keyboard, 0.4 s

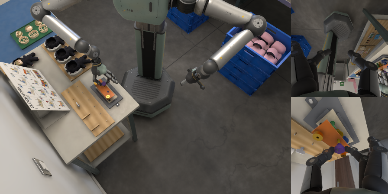R -292 1268 693, 11 93 -36, 98 -4 20, 22, tips 0 -20 145, 23 78 145, 0 19 146, -23 86 142. L 235 1230 692, -25 91 32, -79 0 -62, 44, tips 0 31 144, 23 -101 131, 0 -30 146, -23 -102 129. Base. Camera 2175, -1 91 42, 100 1 0

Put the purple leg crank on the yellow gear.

R> f6 s1 e1 x15 L> x1
